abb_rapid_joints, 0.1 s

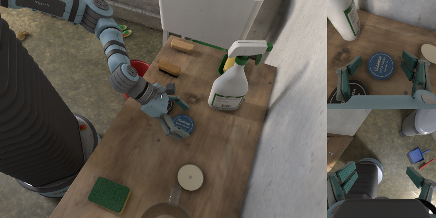R joints 34 0 81 0 -115 0, 455 -212 819, 0 0 -100, 0 -100 0, 120. L joints -5 57 91 12 -62 -102, 389 620 853, 43 62 -66, 87 -48 11, 100. Torso joints 332. Camera 673 454 1448, -50 17 -85, 34 94 -1
T_ROB_R: MoveAbsJ [34.0,0.0,81.4,0.0,-115.3,0.0], vmax, fine, tool0;
T_ROB_R: g_MoveTo 120.0;
T_ROB_L: MoveAbsJ [-5.2,57.3,91.2,12.3,-62.0,-101.8], vmax, fine, tool0;
T_ROB_L: g_MoveTo 100.0;
Set_torso [332.2];

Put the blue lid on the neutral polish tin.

T_ROB_L: MoveAbsJ [-5.2,55.8,89.8,11.0,-60.7,-102.2], vmax, fine, tool0;
